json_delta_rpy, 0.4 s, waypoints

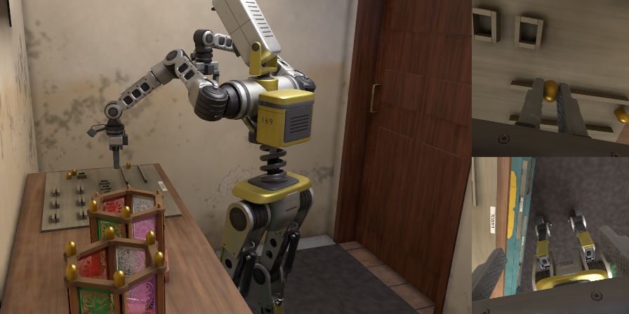R 341 9 331, 0 0 -100, 0 -100 0, 110. L 468 322 74, 1 -1 -100, 89 -46 1, 17. Base. Camera -1016 1147 633, 68 -67 -30, -69 -72 3

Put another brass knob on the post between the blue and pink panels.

{"right": {"position": {"x": 0.1, "y": 0.1, "z": 0.0}}, "left": {"position": {"x": -133.9, "y": 54.0, "z": 38.2}, "rotation": {"roll": 0.0, "pitch": 0.4, "yaw": 0.0}, "grip": 0.00}}
